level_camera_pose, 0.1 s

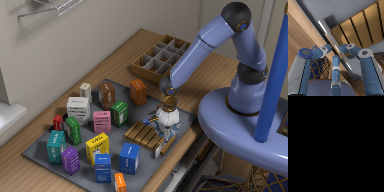R 100 1198 1169, -1 100 0, 3 0 100, 22, tips 0 -19 147, 16 9 146, -16 10 147. Base. Camera 1273, 1 65 76, 100 -1 0
R525800542499600500503500600022t500500500i500500500m500500500 B500500500

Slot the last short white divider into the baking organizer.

R525803543499600500503500600015t500504500i497498500m504497500
